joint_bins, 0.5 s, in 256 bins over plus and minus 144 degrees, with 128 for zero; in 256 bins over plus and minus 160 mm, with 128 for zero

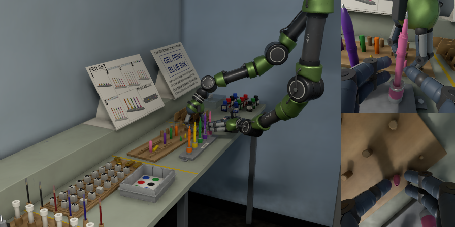R joints -19 28 41 29 -36 135, 620 -1 880, 0 -1 -100, -69 -72 1, 18, tips 0 -18 145, 12 17 147, -12 16 146. L joints -30 -4 58 -22 30 114, 530 19 925, 98 -1 -17, -1 -100 0, 20, tips 0 19 146, 12 -18 147, -12 -18 147. Torso joints 831. Base. Camera -95 1711 1545, 42 -85 -30, -90 -44 0

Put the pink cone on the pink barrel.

128 128 128 128 128 128 16 128 132 128 128 123 128 128 124 128 128 128 128 128 128 128 20 128 124 128 128 132 128 128 133 128 128 128 128 128
